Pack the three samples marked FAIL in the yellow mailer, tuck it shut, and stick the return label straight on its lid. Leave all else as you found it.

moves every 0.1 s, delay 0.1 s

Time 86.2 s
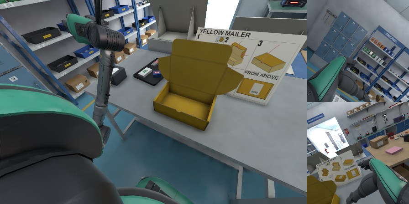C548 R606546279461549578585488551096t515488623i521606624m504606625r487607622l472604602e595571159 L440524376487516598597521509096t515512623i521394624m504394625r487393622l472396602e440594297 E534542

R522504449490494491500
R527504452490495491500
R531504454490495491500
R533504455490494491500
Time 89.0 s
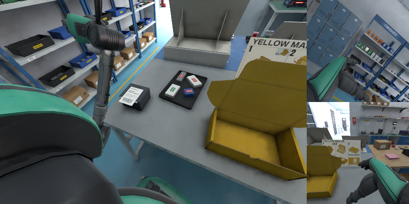C548 R632550236468579552571483569096t515488623i521606624m504606625r487607622l472604602e587574150 L440524376487516598597521509096t515512623i521394624m504394625r487393622l472396602e442594295 E534542

B503523496
B501512498
hold
hold
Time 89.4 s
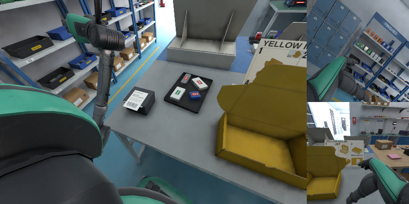C548 R632550236468579552571483569096t515488623i521606624m504606625r487607622l472604602e586574151 L440524376487516598597521509096t515512623i521394624m504394625r487393622l472396602e441594297 E534542

hold
hold
hold
hold
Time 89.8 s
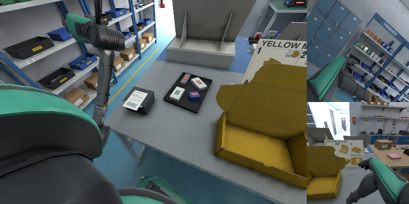C548 R631550236468579552571483569096t515488623i521606624m504606625r487607622l472604602e585574151 L440524376487516598597521509096t515512623i521394624m504394625r487393622l472396602e440594297 E534542

hold
hold
hold
hold
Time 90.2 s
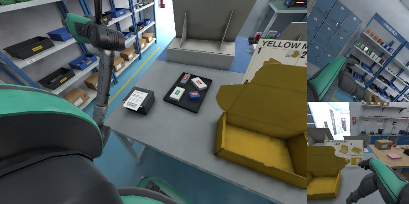C548 R631550236468579552571483569096t515488623i521606624m504606625r487607622l472604602e585574152 L440524376487516598597521509096t515512623i521394624m504394625r487393622l472396602e440594298 E534542

E491498
E468492
E436483
E411477
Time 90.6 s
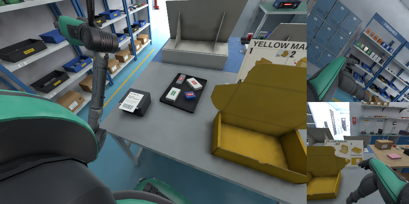C547 R631551245464579550566483573096t515488623i521606624m504606625r487607622l472604602e590574157 L431524371480516597596521516096t515512623i521394624m504394625r487393622l472396602e436594293 E530541

E404475
E420479
E450487
hold
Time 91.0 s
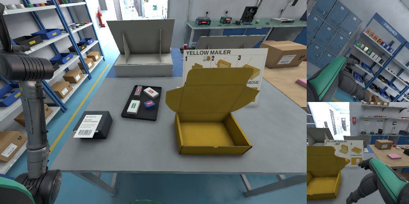C543 R617552290448579534535483592096t515488623i521606624m504606625r487607622l472604602e611576193 L385525334447516583584521550096t515512623i521394624m504394625r487393622l472396602e418596263 E509536

hold
hold
hold
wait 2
L513509508496504505500t500497501i500503501m500504500r500504500l500503502
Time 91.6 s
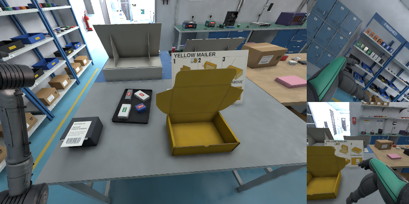C542 R614552295447579531530483594096t515488623i521606624m504606625r487607622l472604602e613576198 L379526328442516580581521554096t515512623i521394624m504394625r487393622l472396602e416596259 E506535

L525518515491509509500t500491501i500509501m500509500r500510500l500507504
L529521518490511511500t500488501i500511501m500512500r500512500l500509504
L529519517490511511500t500488500i500512500m500512500r500512500l501509504e492502478
L527518516490511511500t500495501i500502500m500501500r500505500l500504502e489500480
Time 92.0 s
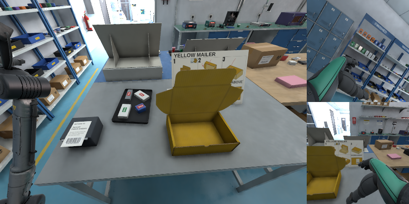C542 R614552295447579531530483594096t515488623i521606624m504606625r487607622l472604602e613576198 L388532333449518584583535543085t515503625i521404626m504402625r487403622l472402606e416598252 E506535

L525517516490511511500t501479500i500511501m500506500r500504500l500503502e489499483
L524517516489511511500t500499500i500499500m500501500l500502501
L524516515489512511500t500486499i500507500m500505500
L523516514490512511500t499508499i500498499m500501500
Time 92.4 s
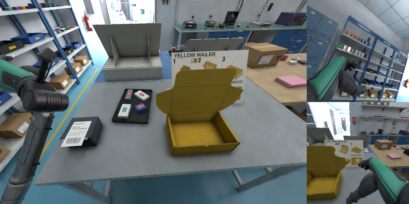C542 R614552295447579531530483594096t515488623i521606624m504606625r487607622l472604602e613576198 L400540340459524588581554523062t516488625i521413626m504410625r488410622l472408608e412597245 E506535

L522515513490511511500
L521514513490511511500e485491493
L521514514490511511500
L520514513490511511500
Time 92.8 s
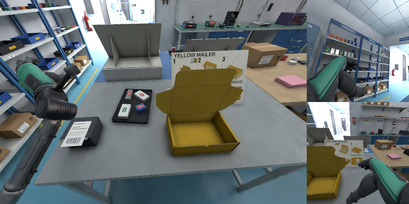C542 R614552295447579531530483594096t515488623i521606624m504606625r487607622l472604602e613576198 L410547346470532590573568500069t515495624i521411625m504411625r488410622l472408608e406595241 E506535

L521514513489511511500
L520513512489512511500
L520512512490512511500
L519512512490511511500e484486505
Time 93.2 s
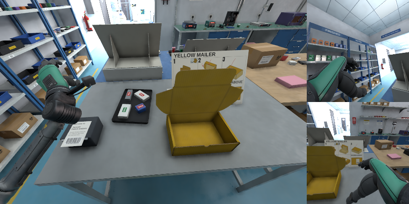C542 R614552295447579531530483594096t515488623i521606624m504606625r487607622l472604602e613576198 L419553352478542588559578477070t515495624i521411625m504411625r488410622l472408608e401591241 E506535

L519512513490511511500e484484508
L519513513490511511500
L519512512490511511500
L520512512489511511500
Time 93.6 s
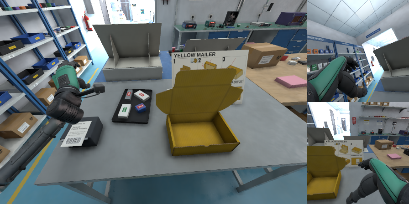C542 R614552295447579531530483594096t515488623i521606624m504606625r487607622l472604602e613576198 L427559358484552584540581457070t515496624i521411625m504411625r488410622l472408608e395585244 E506535

L520512512490512511500
L519512512490512511500
L519512513490511511500
L520512513490511511500
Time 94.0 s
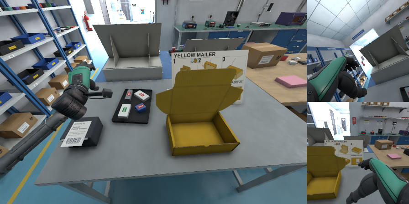C542 R614552295447579531530483594096t515488623i521606624m504606625r487607622l472604602e613576198 L436565363488563577518578440070t515496624i521411625m504411625r488410622l472408608e391579249 E506535

L521512513490511511500
L521513513489511511500
L521513513489511511500
L521513514490512511500
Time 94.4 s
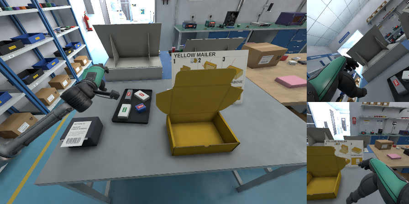C542 R614552295447579531530483594096t515488623i521606624m504606625r487607622l472604602e613576198 L445571368488572568495568427070t515496624i521411625m504411625r488410622l472408608e391575258 E506535

L522513514490512511500
L523513514490511511500
L524514515490511511500
L525515516490511511500
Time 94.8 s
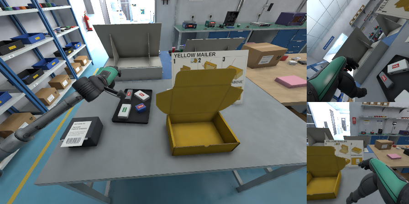C542 R614552295447579531530483594096t515488623i521606624m504606625r487607622l472604602e613576198 L454577374486580558472553420070t515496624i521411625m504411625r488410622l472408608e395573268 E506535

L526515516490511511500
L527516516490511510500
L527517517490511510500
L528518518490511511500
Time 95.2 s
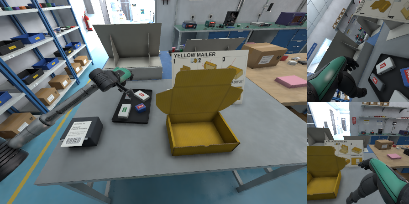C542 R614552295447579531530483594096t515488623i521606624m504606625r487607622l472604602e613576198 L464585381481586548452535419070t515496624i521411625m504411625r488410622l472408608e404571279 E506535

L530518518490511511500
L532520519490511511500
L531519519491510510500
L520511512494507506500
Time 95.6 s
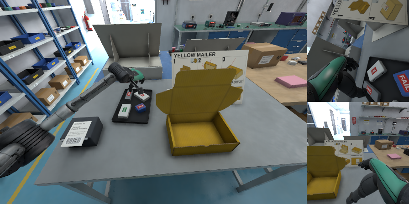C542 R614552295447579531530483594096t515488623i521606624m504606625r487607622l472604602e613576198 L477593388474589538435513425070t515496624i521411625m504411625r488410622l472408608e418568291 E506535

hold
L500500499
hold
L500502500
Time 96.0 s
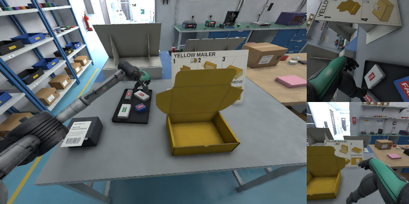C542 R614552295447579531530483594096t515488623i521606624m504606625r487607622l472604602e613576198 L481596391471589534430505429070t515496624i521411625m504411625r488410622l472408608e424567295 E506535

L499511502
L498521503500499500500
L496525504500498500500
L497524504
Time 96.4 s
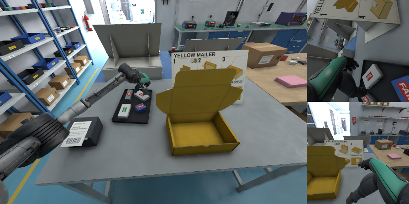C542 R614552295447579531530483594096t515488623i521606624m504606625r487607622l472604602e613576198 L481601392471589534431505428070t515496624i521411625m504411625r488410622l472408608e424568294 E506535

L498522502
L499518501
L500515500
L500512500e500501499
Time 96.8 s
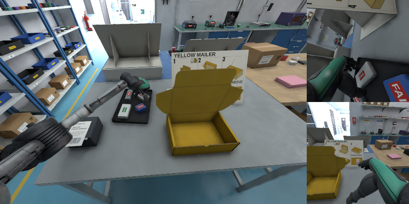C542 R614552295447579531530483594096t515488623i521606624m504606625r487607622l472604602e613576198 L480610393470589534431505427070t515496624i521411625m504411625r488410622l472408608e426571293 E506535

L499507500
hold
hold
Lt501494500i500505500m500505500r500505500l500505501
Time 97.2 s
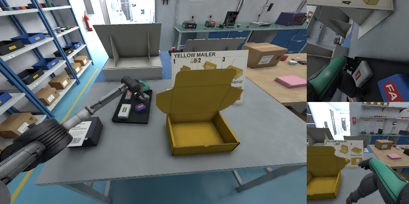C542 R614552295447579531530483594096t515488623i521606624m504606625r487607622l472604602e613576198 L480614393470589534431505427070t514495624i521411625m504411625r488410622l472408608e426571293 E506535

L500500500
Li500505500m500505500r500505500l500505500
Lt501495500i500505500m500505500r500505500l500504500
Lt501495500i500505500m500505500r500505500l500504500
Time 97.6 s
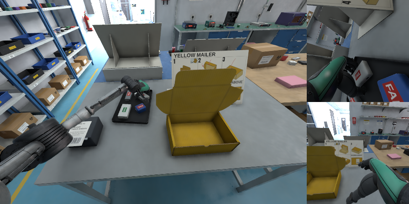C542 R614552295447579531530483594096t515488623i521606624m504606625r487607622l472604602e613576198 L480614393470589534431505427060t514491624i521416625m504416625r488415622l472415609e426571293 E506535

Lt501495500i500505500m500505500r500505500l500505500
Lt501495500i500505500m500505500r500505500l500504500
Lt501496500i500505500m500505500r500505500l500504500
Lt501500500i500501500m500501500r500505500l500505500
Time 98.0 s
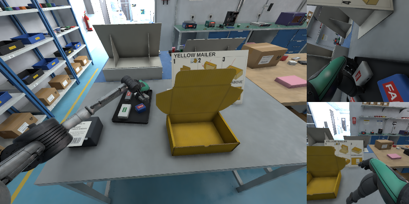C542 R614552295447579531530483594096t515488623i521606624m504606625r487607622l472604602e613576198 L480614393470589534431505427050t514487624i521422625m504422626r488422622l472420609e426571293 E506535

Lt501491499i500504499m500502499r500504500
Lt502480498i500509499m500504499
Lt502472495i500513498m500507498
Lt503474495
Lt503474494i499516497m500510498r500504499l500503500
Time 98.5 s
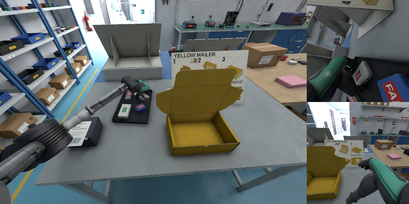C542 R614552295447579531530483594096t515488623i521606624m504606625r487607622l472604602e613576198 L480614393470589534431505427047t514484624i521423625m504422625r488426622l472425609e426571293 E506535

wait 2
L500491500
L500479500
L500462500501499500500
L499451498
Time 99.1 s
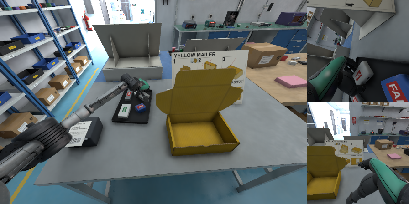C542 R614552295447579531530483594096t515488623i521606624m504606625r487607622l472604602e613576198 L480610393470589534431505427046t516484624i521423625m504423625r487427621l472428609e425570293 E506535

L493448492500502500500t499474494
L486455484500505500500
L475472473500508500500
L467489463499510500500
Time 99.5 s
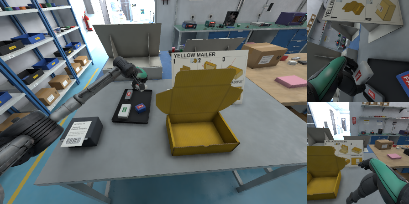C542 R614552295447579531530483594096t515488623i521606624m504606625r487607622l472604602e612576198 L477590389471589536429506429046t516484624i521423625m504423625r487427621l472428609e419565294 E506535

L462500458499511500500e448496466
L462502458499511500500
L462503458499512500500
L463503458499512500500
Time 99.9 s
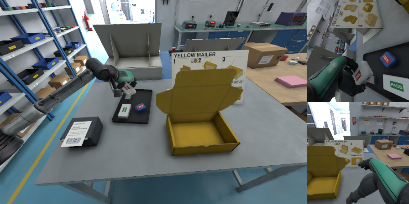C542 R614552295447579531530483594096t515488623i521606624m504606625r487607622l472604602e613576198 L463587373477589540419506441046t515484624i521423625m504423625r487427621l472428609e399563280 E506535

L465504456499512500500
L469503454499512500500
L479503450499513500500
L491502448498513500500t499474494
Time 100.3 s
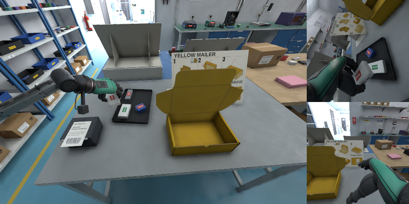C542 R614552295447579531530483594096t515488623i521606624m504606625r487607622l472604602e613576198 L448588355485589544410506457046t515484624i521423625m504423625r487427621l472428609e381551260 E506535

L509502450498512500500
L526501455499511500500
L538501463499509500500
L544501470499507500500
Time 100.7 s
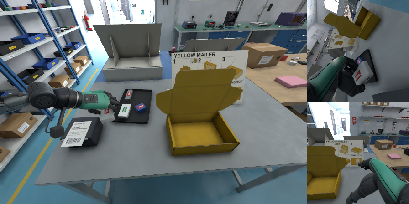C542 R614552295447579531530483594096t515488623i521606624m504606625r487607622l472604602e613576198 L452589334492589546404505474046t515484624i521423625m504423625r487427621l472428609e375535247 E506535

L548501475499506499500
L550500479499505499500
L551499484500504500500e522548534
L552499488500504500500
